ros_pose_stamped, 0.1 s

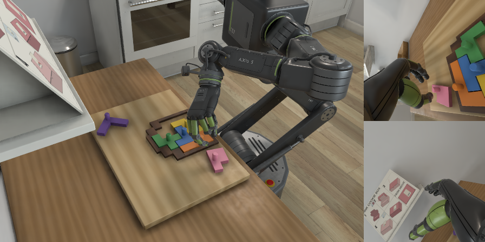R 461 48 411, 60 80 6, 80 -59 -4, 96, tips 15 -12 123, 21 106 124, 4 106 125, -13 107 122, -28 104 102. L 388 403 100, -21 42 -88, -86 -51 -4, 31, tips 15 -24 124, 24 -70 125, 6 -70 125, -10 -40 66, -21 -39 60. Camera 679 983 719, -26 -71 -66, -94 34 1
right_pose: {position: {x: 0.4605, y: 0.0475, z: 0.4112}, orientation: {x: -0.618, y: -0.296, z: -0.644, w: 0.339}}
right_gripper: {position: 0.0960}
right_thumb: {thumb_x: 0.0149, thumb_y: -0.0120, thumb_z: 0.1231}
right_index: {index_x: 0.0211, index_y: 0.1056, index_z: 0.1242}
right_middle: {middle_x: 0.0039, middle_y: 0.1063, middle_z: 0.1253}
right_ring: {ring_x: -0.0126, ring_y: 0.1067, ring_z: 0.1216}
right_little: {little_x: -0.0282, little_y: 0.1043, little_z: 0.1022}
left_pose: {position: {x: 0.3877, y: 0.4027, z: 0.1001}, orientation: {x: -0.846, y: 0.474, z: 0.203, w: 0.136}}
left_gripper: {position: 0.0312}
left_thumb: {thumb_x: 0.0147, thumb_y: -0.0237, thumb_z: 0.1243}
left_index: {index_x: 0.0240, index_y: -0.0698, index_z: 0.1254}
left_middle: {middle_x: 0.0059, middle_y: -0.0699, middle_z: 0.1253}
left_ring: {ring_x: -0.0099, ring_y: -0.0398, ring_z: 0.0660}
left_little: {little_x: -0.0212, little_y: -0.0391, little_z: 0.0595}

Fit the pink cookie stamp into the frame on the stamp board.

right_pose: {position: {x: 0.4607, y: 0.0477, z: 0.4110}, orientation: {x: -0.618, y: -0.296, z: -0.645, w: 0.339}}
left_pose: {position: {x: 0.3800, y: 0.4230, z: 0.0917}, orientation: {x: -0.873, y: 0.422, z: 0.211, w: 0.122}}
left_gripper: {position: 0.0311}
left_thumb: {thumb_x: 0.0147, thumb_y: -0.0238, thumb_z: 0.1243}
left_index: {index_x: 0.0240, index_y: -0.0697, index_z: 0.1254}
left_ring: {ring_x: -0.0099, ring_y: -0.0400, ring_z: 0.0660}
left_little: {little_x: -0.0208, little_y: -0.0391, little_z: 0.0587}
